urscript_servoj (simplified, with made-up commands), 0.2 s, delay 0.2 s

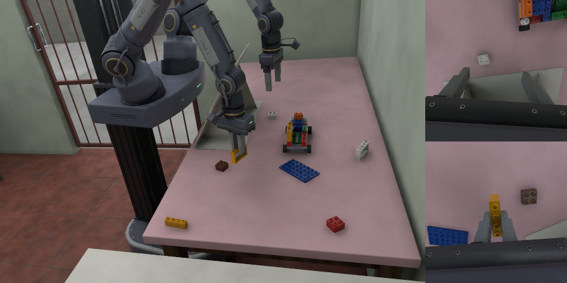R joints -13 51 -27 107 1 23 101, 441 -234 837, 0 -1 -100, -96 29 0, 15. L joints -15 44 -7 103 -24 39 24, 459 127 908, 0 -1 -100, -9 -100 1, 86. Torso joints 574. Base. Camera 809 -1093 1417, -40 77 -50, 91 39 -14
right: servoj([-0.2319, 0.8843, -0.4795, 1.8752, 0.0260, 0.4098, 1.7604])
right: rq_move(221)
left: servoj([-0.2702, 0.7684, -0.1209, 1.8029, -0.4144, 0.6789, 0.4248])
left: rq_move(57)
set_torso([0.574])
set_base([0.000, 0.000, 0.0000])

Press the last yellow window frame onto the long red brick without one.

right: servoj([-0.2607, 0.9091, -0.4809, 1.8357, 0.0541, 0.4368, 1.8067])
right: rq_move(255)
left: servoj([-0.2718, 0.7404, -0.1507, 1.8334, -0.3968, 0.6696, 0.4835])
set_base([0.000, 0.000, 0.0003])
